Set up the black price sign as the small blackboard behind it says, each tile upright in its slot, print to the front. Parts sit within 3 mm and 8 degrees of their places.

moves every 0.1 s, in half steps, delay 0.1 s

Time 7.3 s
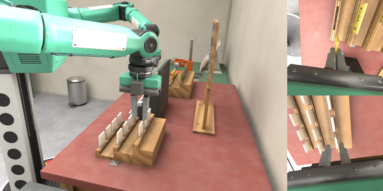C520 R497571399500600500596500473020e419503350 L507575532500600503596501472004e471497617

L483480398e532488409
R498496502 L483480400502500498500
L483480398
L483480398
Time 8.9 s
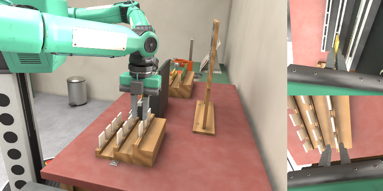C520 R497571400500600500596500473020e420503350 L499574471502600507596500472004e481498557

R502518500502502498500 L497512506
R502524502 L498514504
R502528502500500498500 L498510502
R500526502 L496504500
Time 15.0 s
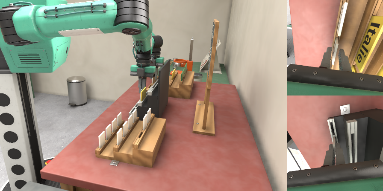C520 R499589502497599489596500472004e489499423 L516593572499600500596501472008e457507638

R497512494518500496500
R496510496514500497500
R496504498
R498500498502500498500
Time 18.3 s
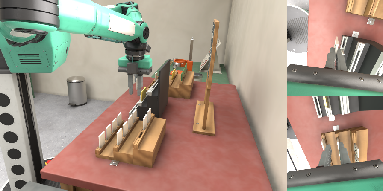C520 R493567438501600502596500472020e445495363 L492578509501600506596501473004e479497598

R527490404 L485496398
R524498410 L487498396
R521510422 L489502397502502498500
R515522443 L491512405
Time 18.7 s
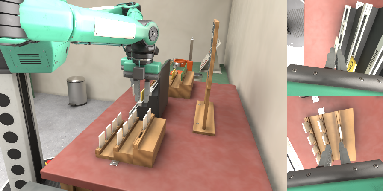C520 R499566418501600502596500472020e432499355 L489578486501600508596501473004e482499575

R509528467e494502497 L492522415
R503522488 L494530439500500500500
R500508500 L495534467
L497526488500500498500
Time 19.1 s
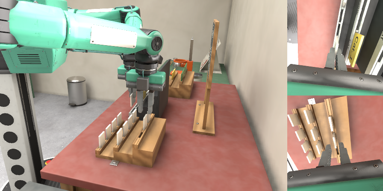C520 R502572411501600501596500472020e429501354 L488584469501599510596502472004e482504555

L498510498
hold
L498498502
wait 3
R497498506 L498498504
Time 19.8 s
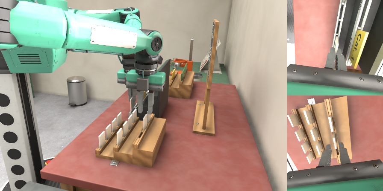C520 R502572411501600501596500472020e429501354 L488587468502599510596501472004e481506553

L497498506
hold
hold
hold
R498506504 L498502502
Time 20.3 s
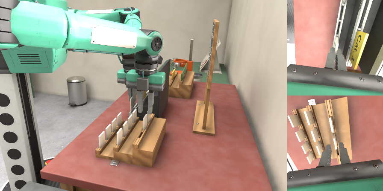C520 R502572411501600501596500472020e429501354 L488587469502599510596501472004e481506553

R498516504498500500500 L500508502498498500500e499500492
R498522504e510504503 L500512502e499502492
R498524502 L498510500e500512498
R498522502 L496506500500500500500e499508492
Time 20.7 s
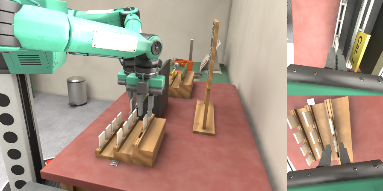C520 R502576412501600500596500472020e430502354 L488589469502600510596501473004e481506553

R498520502e506506503 L496504498e501506492
R498510500e504498500 L496500498
R498504502500500498480e506496503 L498502500
L498508502492500501500
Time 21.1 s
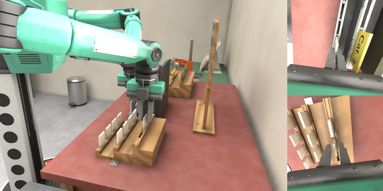C520 R502580412501600501596499472020e431502354 L488590468502599510596501473004e481507552

L498508504488500503500
L497510506486500505500
L499510506490500503500
hold
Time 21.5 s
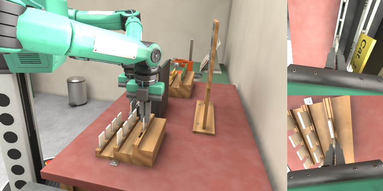C520 R502580412501600501596499472004e431502354 L488592469501600504596501473004e482509557

L498500502498500500500
hold
hold
L498498502500500500516
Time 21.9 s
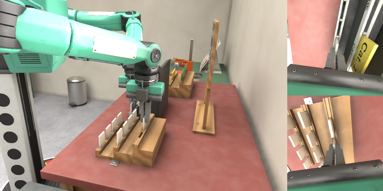C520 R502580412502600501596499472004e431503354 L488593469500600500596500473004e482510558

hold
hold
hold
R498496502 L500496504
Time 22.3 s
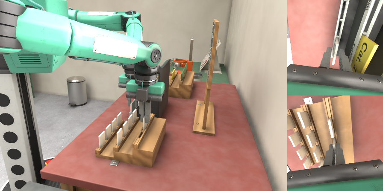C520 R502580412501600501596499472004e431503354 L488593469500600500596501473020e482510558

R498478502 L499478506
R498456502498500500500 L501460512
R497448508 L507450531
R495450514498500502500 L513450553
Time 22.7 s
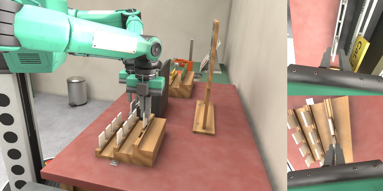C520 R502575412502600500596498472004e430502354 L489587471500600500596500473020e482507560

R494460524 L521456578
R493470533 L525466595
R487482549 L527474601
R484490563498500500500e535480517 L529478601
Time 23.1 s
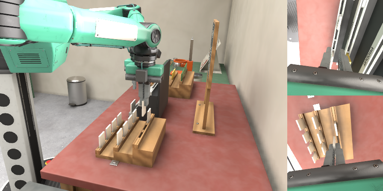C520 R500567417501600499596499472004e432500355 L494579488500600500596500473020e483501576

R481494581e552476529 L533480601
R477496596498500502500e565476538 L535482600
R474496604498500502500e574474549 L541482598
R472496604498500502500 L548482595
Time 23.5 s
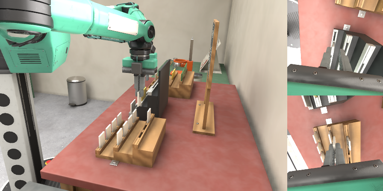C520 R496566436500600497596499472004e442495361 L501575510500600500596500473020e479498596

R472496604498500500500 L552480591
R475498602498500500500 L556480589
R483496595e572478573 L560482586
R490496589500500502500 L565482582
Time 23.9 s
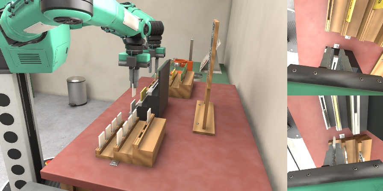C520 R491566458500600495596499472004e458490374 L514571530499600500596501473020e474498611

R502496587498500502500 L569482579
R514498588 L571482577
R521498594498500500500 L571486577e493502513
R525498599498500500500e557492602 L569492577e497502506
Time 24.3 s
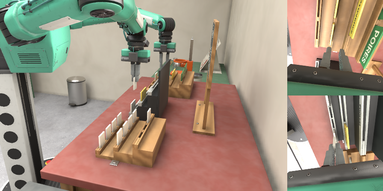C520 R492566477498600493596500472004e472487391 L529568547499600500596501473020e471498618

R527496601e551494605 L562502568
R527496599498500500500 L551514557
R522498586 L533526537
R518502568500500500500 L516530518
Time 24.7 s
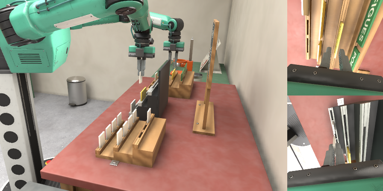C520 R497565497498600491596500472004e483485414 L541569560499600500596501473020e470499619

R514508549500500500500 L504518504
R511516537
R506526527500500500500
R503540516
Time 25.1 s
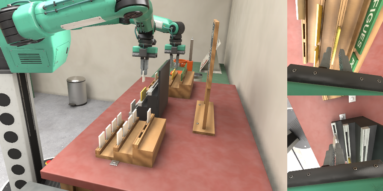C520 R501568510497600490596500472004e488488427 L544573563499600500596501473020e470502619

R501554506498500500500
R498564500
R496558498e507526513
R496542498e505520512
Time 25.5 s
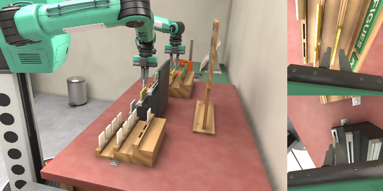C520 R502581512497599489596500472004e490494431 L544573563499600500596501473020e470502619

R498520498e503516508
R498506500
R498498500500500500500
hold
hold
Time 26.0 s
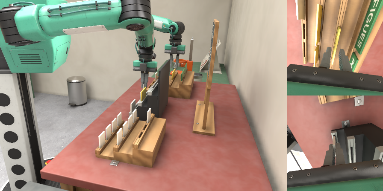C520 R502585512497599489596500472004e490497432 L544573563499600500596501473020e470502619

hold
R498498496 L498498498
L498498496
hold
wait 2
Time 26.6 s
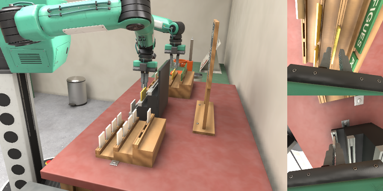C520 R502585512497599489596500472004e490497432 L544573562499600500596501473020e471502619

R498506498 L498508498
R498512498 L498516496500502500500
R498512498 L498524496
R498510500 L498528498
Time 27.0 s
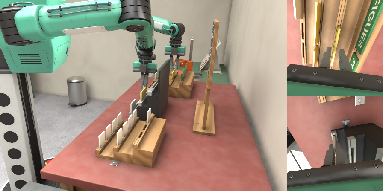C520 R502587511497599489596500472004e490498432 L544576562499600500596501472020e471503618

R498506502 L498526500
R500502502 L498518500
R500502502 L498512500
R498504502 L498506498500500498480
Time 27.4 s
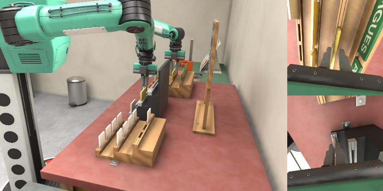C520 R502588512497599489596500472004e491499433 L544581562499600500596501472020e471506618

R498506500508500497500
R498510496516500495500 L496498500
R497510494516500495500 L498498500
R497510494512500495500
